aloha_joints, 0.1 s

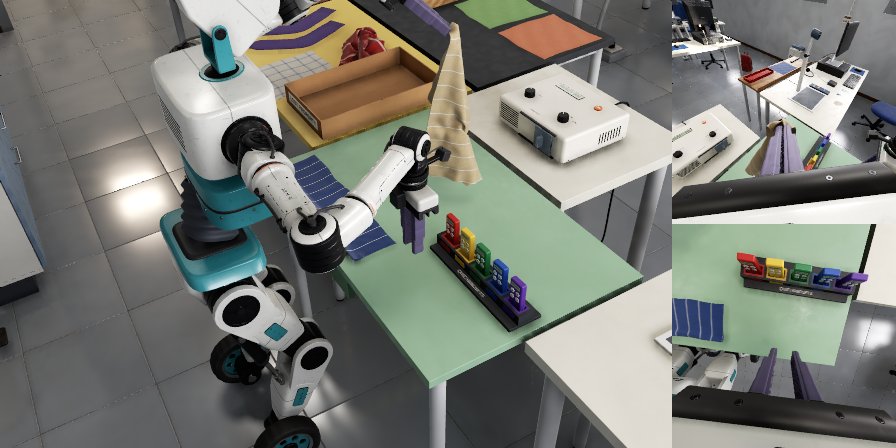R joints 75 97 -68 127 -84 95 -150, 300 -418 942, 0 0 -100, 0 -100 0, 26. L joints 100 8 -58 77 78 -70 31, 565 -137 1255, 47 -69 -56, -71 -67 23, 2. Torso joints 338. Base. Camera -290 -1417 1999, 29 70 -65, 89 -45 -9
[1.744, 0.144, -1.007, 1.348, 1.365, -1.229, 0.540, 0.02, 1.306, 1.696, -1.186, 2.212, -1.471, 1.651, -2.616, 0.21, 0.338, 0.000, 0.000, 0.000]

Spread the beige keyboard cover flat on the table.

[1.770, 0.062, -1.033, 1.335, 1.292, -1.163, 0.460, 0.00, 1.306, 1.697, -1.186, 2.212, -1.470, 1.650, -2.616, 0.21, 0.338, 0.000, 0.000, 0.000]
